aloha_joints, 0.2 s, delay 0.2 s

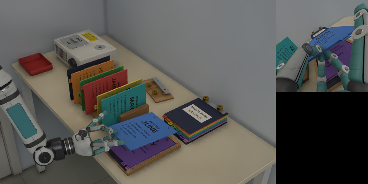R joints 60 81 75 139 73 10, 578 -570 847, 94 -35 4, 0 -10 -99, 1, tips 0 -8 146, 96 -31 143, 5 7 145, -6 6 146, -99 -32 140. Torso joints 708. Base. Camera -52 -1415 1756, 54 62 -57, 76 -65 1
[1.040, 1.413, 1.301, 2.424, 1.279, 0.178, 0.01, 0.000, -0.008, 0.146, 0.096, -0.031, 0.143, 0.005, 0.007, 0.145, -0.006, 0.006, 0.146, -0.099, -0.032, 0.140, 0.708, 0.000, 0.000, 0.000]

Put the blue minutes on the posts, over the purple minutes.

[1.037, 1.436, 1.278, 2.427, 1.282, 0.177, 0.12, -0.001, 0.019, 0.125, 0.096, -0.031, 0.143, -0.009, -0.013, 0.128, 0.010, -0.014, 0.128, -0.100, -0.033, 0.141, 0.708, 0.000, 0.000, 0.000]
